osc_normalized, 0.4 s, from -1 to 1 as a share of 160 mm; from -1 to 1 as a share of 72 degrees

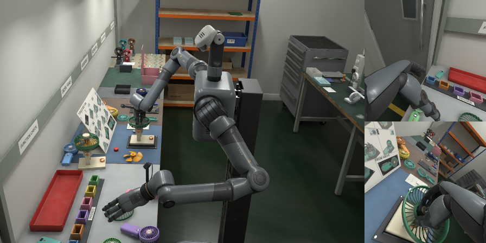R 467 -486 141, 0 0 -100, -4 -100 0, 38, tips 18 18 124, 26 73 124, 6 73 125, -14 43 56. L 396 404 233, 45 -46 -77, -71 -70 1, 96, tips 17 13 122, 29 -106 123, 6 -107 125, -18 -107 121. Base. Camera 143 1462 1128, 2 -90 -44, -100 -5 4

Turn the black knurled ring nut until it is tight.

[-0.002, 0.011, 0.000, 0.005, -0.006, 0.599, -0.07, -0.006, -0.030, 0.000, 0.004, 0.039, 0.000, 0.000, 0.038, 0.000, 0.000, -0.020, 0.060, 0.000, 0.000, 0.000, 0.000, 0.000, 0.000, -1.00, 0.000, 0.000, 0.000, 0.000, 0.000, 0.000, 0.000, 0.000, 0.000, 0.000, 0.000, 0.000, 0.000, 0.000, 0.000]
